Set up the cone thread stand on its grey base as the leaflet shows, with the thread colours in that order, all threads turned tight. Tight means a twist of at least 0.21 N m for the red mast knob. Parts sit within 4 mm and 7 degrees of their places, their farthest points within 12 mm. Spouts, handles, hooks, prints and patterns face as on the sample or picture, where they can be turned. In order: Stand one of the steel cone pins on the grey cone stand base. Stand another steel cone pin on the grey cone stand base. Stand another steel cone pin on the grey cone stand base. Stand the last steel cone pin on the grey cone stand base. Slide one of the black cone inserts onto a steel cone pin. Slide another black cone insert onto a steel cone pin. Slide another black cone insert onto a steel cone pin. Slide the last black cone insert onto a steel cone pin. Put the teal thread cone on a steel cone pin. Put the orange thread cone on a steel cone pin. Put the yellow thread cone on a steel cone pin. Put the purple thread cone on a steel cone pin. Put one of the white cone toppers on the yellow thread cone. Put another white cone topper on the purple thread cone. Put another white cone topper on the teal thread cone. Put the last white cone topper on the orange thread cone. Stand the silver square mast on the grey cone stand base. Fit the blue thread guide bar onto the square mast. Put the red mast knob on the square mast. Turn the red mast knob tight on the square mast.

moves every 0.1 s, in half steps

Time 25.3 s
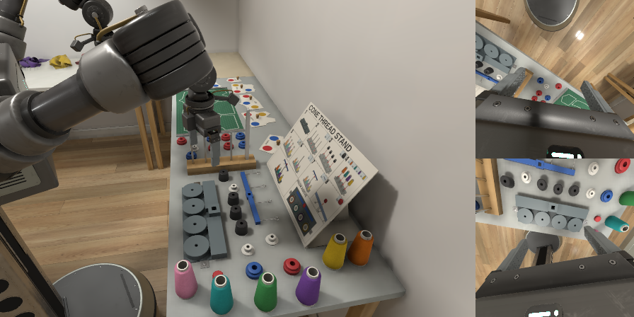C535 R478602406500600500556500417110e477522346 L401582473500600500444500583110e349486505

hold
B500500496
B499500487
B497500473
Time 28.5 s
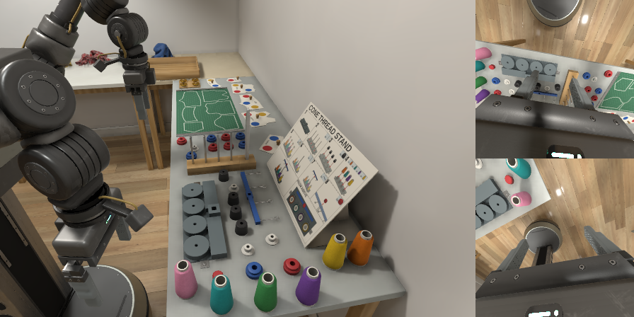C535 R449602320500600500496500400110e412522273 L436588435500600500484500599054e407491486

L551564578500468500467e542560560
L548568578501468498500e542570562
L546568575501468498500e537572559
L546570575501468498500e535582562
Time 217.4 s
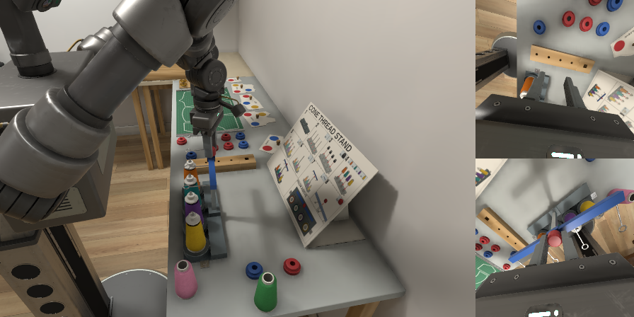C535 R483604409500600500467500405027e487502354 L475609477500600500598500518038e437520521

R500500500500620500500e512510496
R500500500500618500500
R500500500500616500500
R500500500500618500500e511510495
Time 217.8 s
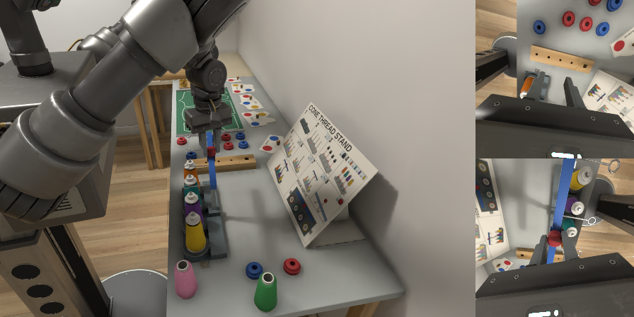C535 R483604409500600500409500459027e490505354 L475609477500600500598500518038e437519521

R500500500500618500500
R500500500500618500500
R500500500501618498500e509512497
R500500500501618498500
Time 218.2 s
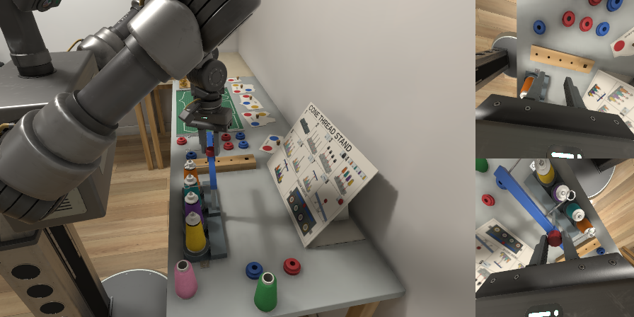C535 R483604409500600500408500539027e492507353 L475609477500600500598500518038e437520521

R500500500500618500500
R500500500500618500500e510510499
R500500500500618500500
R500500500500618500500
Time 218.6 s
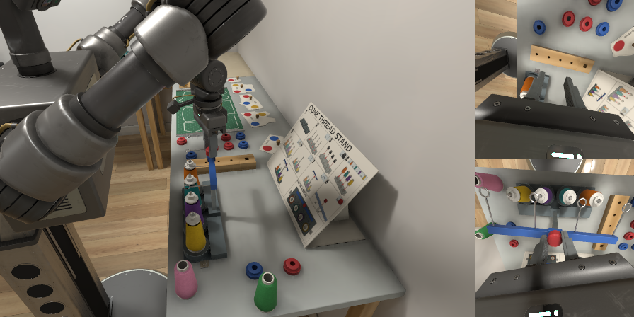C535 R483604409500600500466500594027e494509353 L475609477500600500598500518038e437519521

R500500500500618500500e507510500
R500500500500618500500
R500502500500618500500
R500502500500618500500
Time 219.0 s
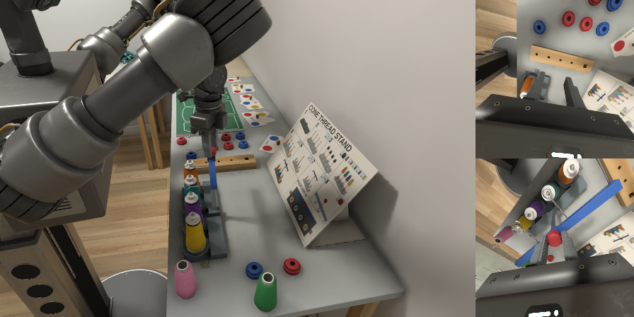C535 R483604409500600500545500589027e496512352 L475609477500600500598500518038e437519521

R500502500500618500500e506510499
R500502500500618500500
R500500500500618500500
R500500500500618500500
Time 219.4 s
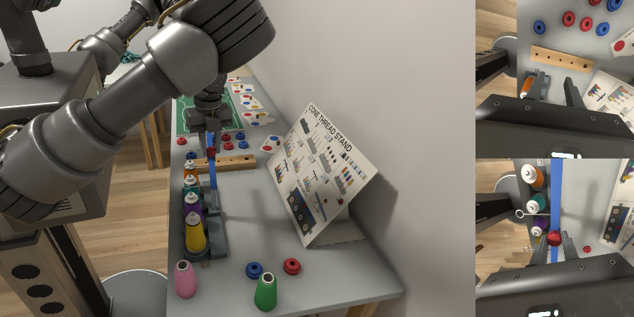C535 R483604409500600500596500528027e498514352 L475609477500600500598500518038e437520521

R500502500500618500500e506510502
R500502500500618500500
R498502499500610500510
R498502499500572500500
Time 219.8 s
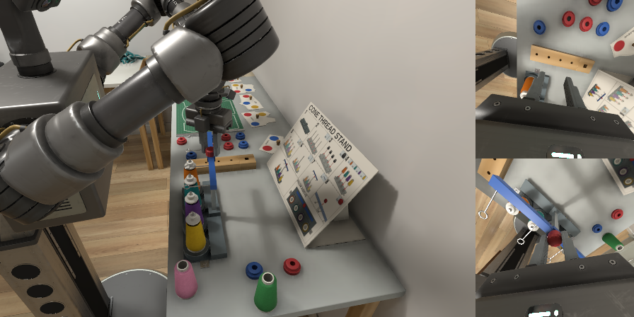C535 R483604409500600500588500452031e499517352 L475609477500600500598500518038e437520521

hold
R500500500
R500498500500492500500
R500498500500456500500
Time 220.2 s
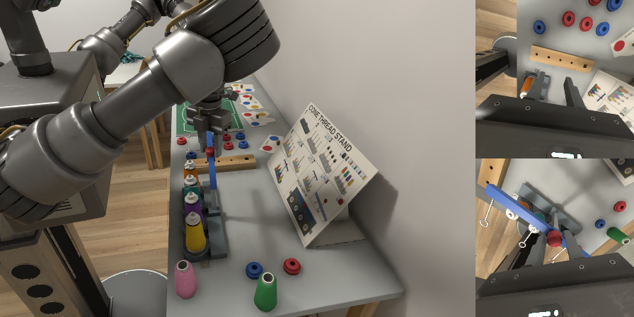C535 R483604409500600500587500451037e499517352 L475609477500600500598500518038e437520521

R500500500500414500500e492486502
R500500500500392500500
R498500499500388500500
R498500499500386500500
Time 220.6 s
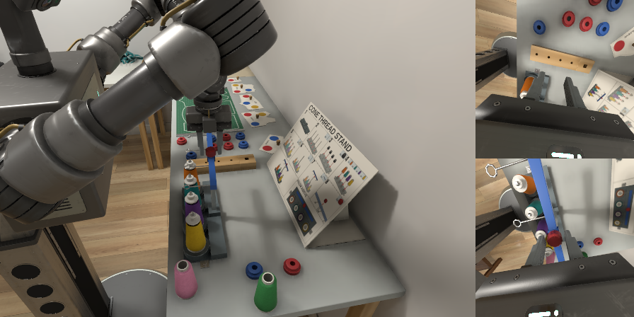C535 R482604409500600500597500523037e498515352 L475609477500600500598500518038e437519521

R500500500500384500500e490486501
R500500500500386500500
R500498500500386500500
R500500500500386500500
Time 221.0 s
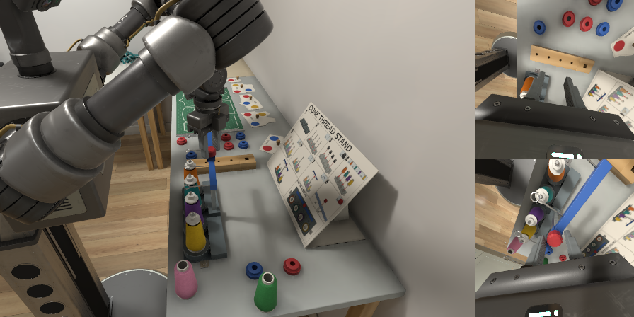C535 R483604409500600500552500586037e497513352 L475609477500600500598500518038e437520521

R500500500500386500500e490486501
R500500500500386500500
R500498500500386500500
R500500500500386500500e491486499
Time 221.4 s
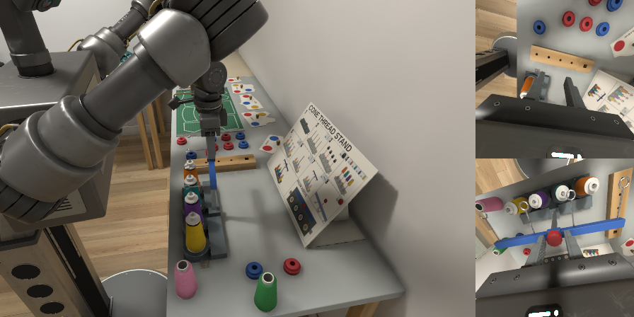C535 R483604409500600499475501597037e495510353 L475609477500600500598500518038e437520521

R500500500502386501500
R498500499500386500500
R498498499500386500500
R500498500500388500500e487484501
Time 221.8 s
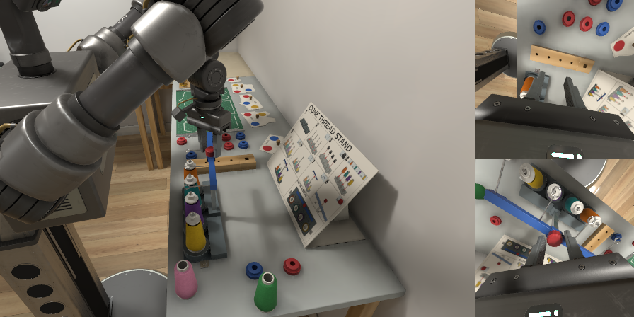C535 R482604409500600500413500550037e493508353 L475609477500600500598500518038e437520521

R500500500500388500500
R500500500500386500500
R500500500502386501500
R500500500502386501500e488486499
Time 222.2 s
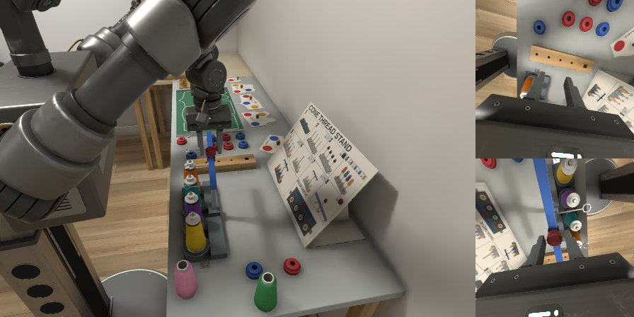C535 R483604409500600500404500473037e491506353 L475609477500600500598500518038e437520521

R501500498500386500500
R500498500500386500500
R499500502500388500500
R500500500500386500500
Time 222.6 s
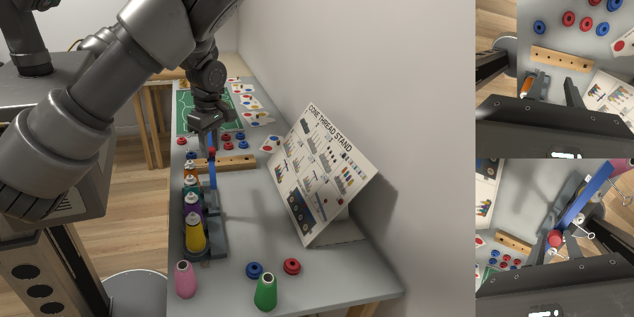C535 R483604409500600500452500412037e489503354 L475609477500600500598500518038e437520521

R501500498500386500500e486486503
R500498500500386500500
R498500499500392500500
R498500499500428500500
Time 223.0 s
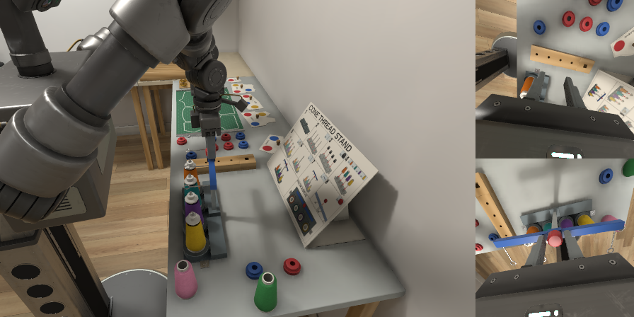C535 R483604409500600500526500403037e486501354 L475609477500600500598500518038e437520521

R500500500500472500500
hold
R500500500500500500463
hold
hold
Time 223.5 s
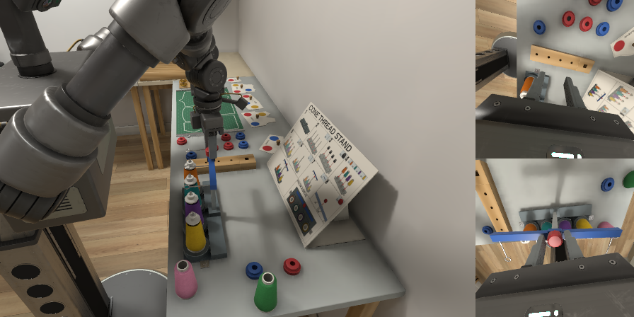C535 R483604409500600500531500405036e486501354 L475609477500600500598500518038e437520521

hold
hold
hold
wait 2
R500500500500544500500
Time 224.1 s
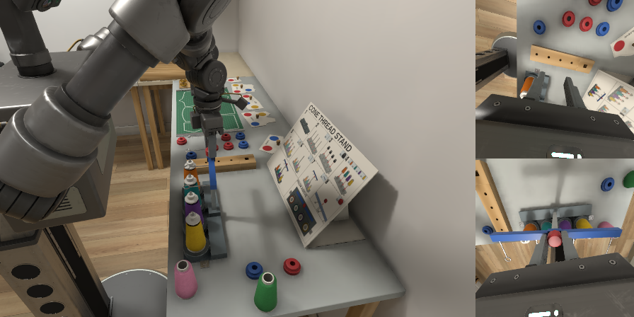C535 R483604409500600500529500404027e486501354 L475609477500600500598500518038e437520521

R500500500500586500500e507506497
R500500500500610500500
R500500500500612500500
R500500500500612500500e512510496
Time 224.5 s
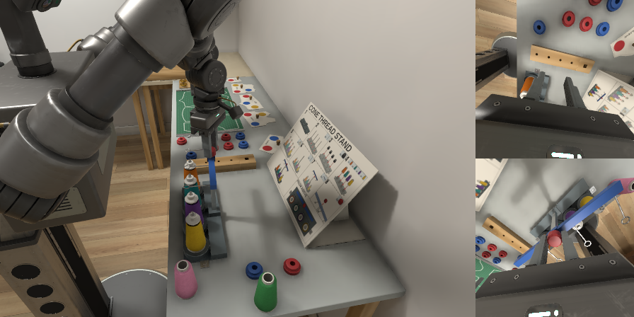C535 R483604409500600500456500410027e488503354 L475609477500600500598500518038e437520521

R500500500500612500500
R500500500500612500500
R500500500500612500500e511510495
R500500500500610500500
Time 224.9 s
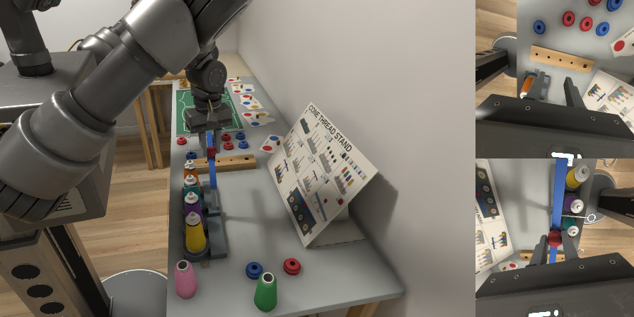C535 R483604409500600500406500466027e490505354 L475609477500600500598500518038e437520521

R500500500500612500500
R500500500500612500500e509510497
R500500500500614500500
R500500500501612498500
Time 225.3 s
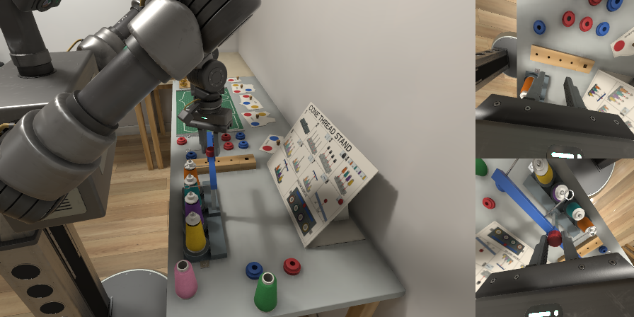C535 R483604409500600499410500543027e492507353 L475609477500600500598500518038e437520521

R500500500501610498500e509510497
R500500500500610500500
R500500500500612500500
R500500500500614500500e507508497
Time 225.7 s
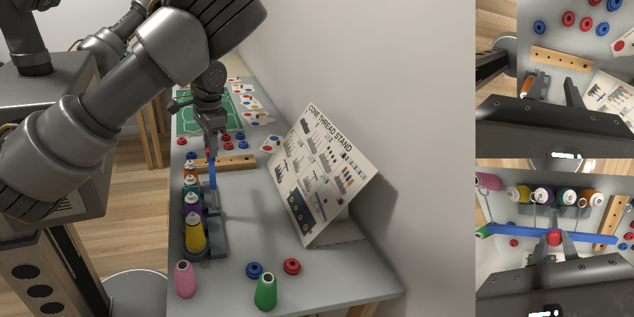C535 R483604409500600500464500593027e494510353 L475609477500600500598500518038e437520521

R500500500500614500500
R500500500500614500500
R498500499500614500500
R500500500500616500500e507510500
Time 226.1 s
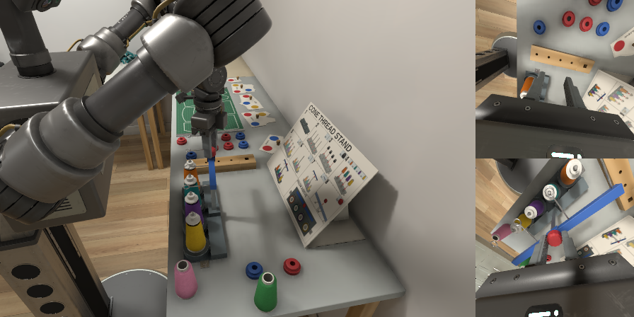C535 R483604409500600500540500592028e496512352 L475609477500600500598500518038e437520521

R500500500500606500500
R500500500500572500500
R500500500500532500500
hold
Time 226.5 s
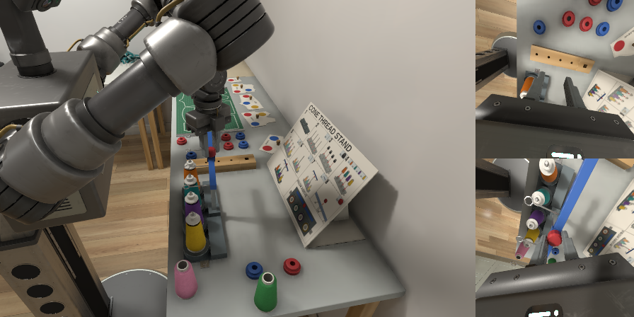C535 R483604409500600500573500569027e497513352 L475609477500600500598500518038e437520521

hold
R500500500500494500500
R500500500500488500500
R500500500500488500500
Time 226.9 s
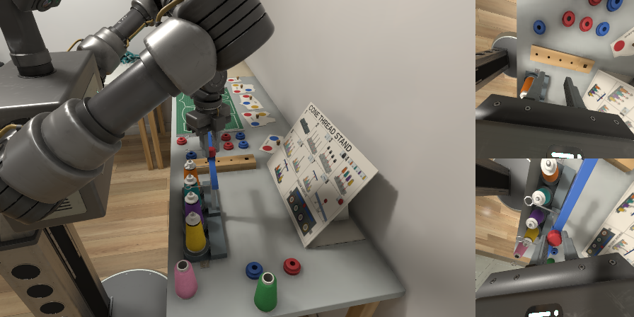C535 R483604409500600500570500572027e497513352 L475609477500600500598500518038e437520521

R500500500500494500524
hold
hold
hold
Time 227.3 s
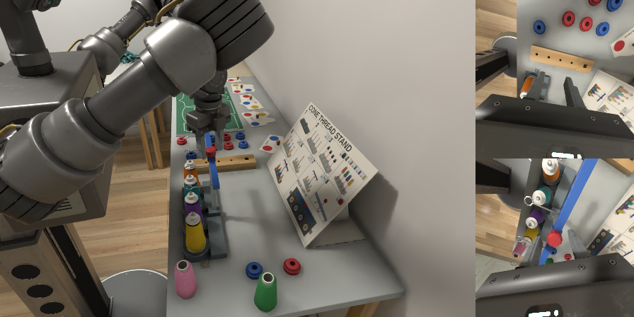C535 R483604409500600500569500573051e497513352 L475609477500600500598500518038e437520521

hold
R498490499
R498478499
R500464500
R501454498500498500500
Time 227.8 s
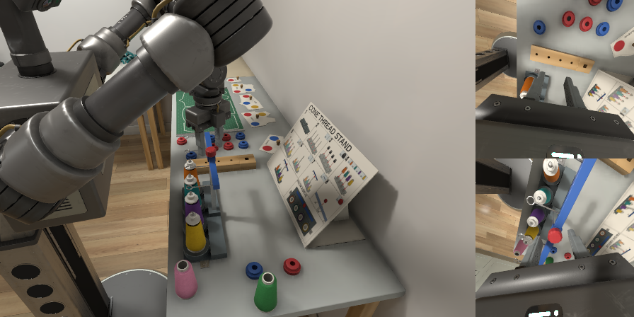C535 R483601409500600500569500573051e496511351 L475609477500600500598500518038e437520521

R513440485500490500500
R528432469500482500500e475456452
R546440449500476500500
R556458434500474500500
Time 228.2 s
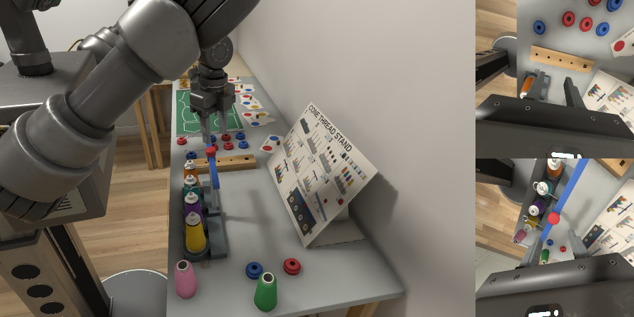C535 R488588404500600500560500580051e492503342 L475609477500600500598500518038e437519521

R562478429500474500500
R563490432500476500500
R547504448498482499500
R531512465498486499500
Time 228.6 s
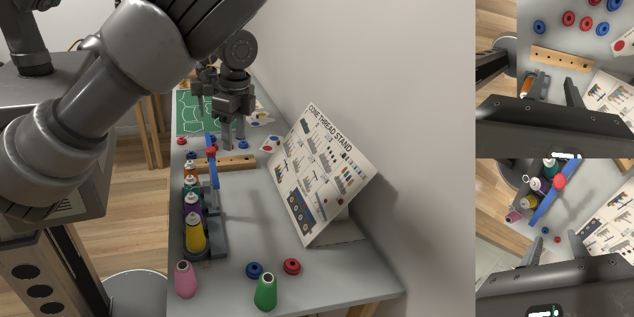C535 R500586391500600500547500589051e492503329 L475609477500600500598500518038e437520521

R514510483
hold
hold
hold
